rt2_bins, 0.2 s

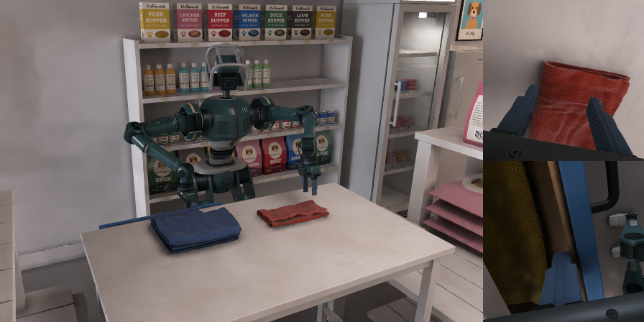R 373 -353 856, 1 1 -100, -100 0 -1, 0. L 630 130 979, 14 1 -99, 99 -1 14, 56. Base. Camera 2065 -942 1723, -84 43 -33, 45 89 1

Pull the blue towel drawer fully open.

0 115 128 128 126 133 128 255 128 128 128 128 128 128 124 128 128 128
